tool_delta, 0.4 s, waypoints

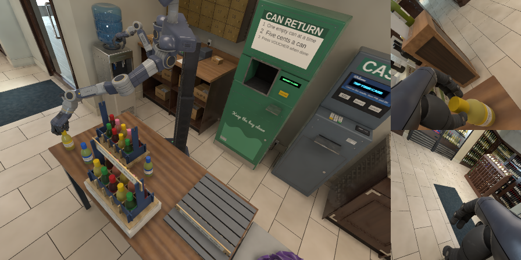R -550 668 1650, -24 97 -4, -96 -24 -14, 38, tips 15 20 124, 24 73 125, 7 74 125, -10 40 66, -21 39 60. L -658 882 817, 0 100 0, 62 0 78, 25, tips 15 -27 125, 24 -66 126, 7 -68 126, -10 -40 66, -22 -39 60. Base. Camera 1013, 11 67 73, 99 -15 0

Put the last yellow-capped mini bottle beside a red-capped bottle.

R500500500500500500501t500500500m500500500r500500499l500500500 L500500500500500500481t501489497i500507498m500507498r500500499l501500499 B500500500
